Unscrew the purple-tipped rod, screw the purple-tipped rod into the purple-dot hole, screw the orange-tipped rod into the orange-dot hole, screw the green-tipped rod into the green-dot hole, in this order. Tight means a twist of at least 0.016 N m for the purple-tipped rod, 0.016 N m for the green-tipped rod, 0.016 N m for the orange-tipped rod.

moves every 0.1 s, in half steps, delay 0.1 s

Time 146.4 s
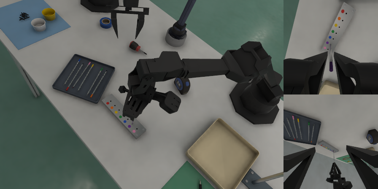C557 R501639396504584446600499507066 L515649325499600501521499598013

L502448497499446512500
hold
hold
L498446499
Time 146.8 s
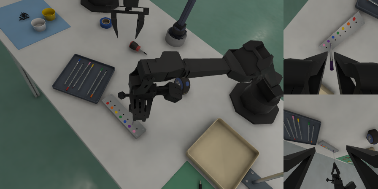C557 R501639396504584446600499507066 L515649325499600501499499600013

hold
hold
L496464499497520508486
L494478501496548505500
L494482501496586505500
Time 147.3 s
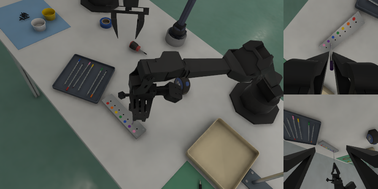C557 R501639396504584446600499507066 L515648325499600501507499600004

L494484498495614504500
L493484500495634504500
L493484500495642504500
L493484500495646504500
